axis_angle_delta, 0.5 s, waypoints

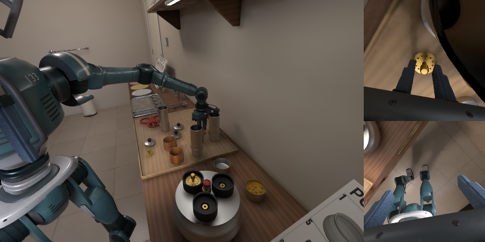R 369 -188 1244, 0 0 -100, 0 -100 0, 110. L 431 578 854, -1 0 -100, -47 -88 0, 30. Base. Camera 613 -223 1364, -31 82 -48, 95 31 -8

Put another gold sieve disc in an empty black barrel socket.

right position: 0.0 0.0 0.0
left position: 0.0 0.1 0.0; gripper: 0.0
base: 0.0 0.0 0.0
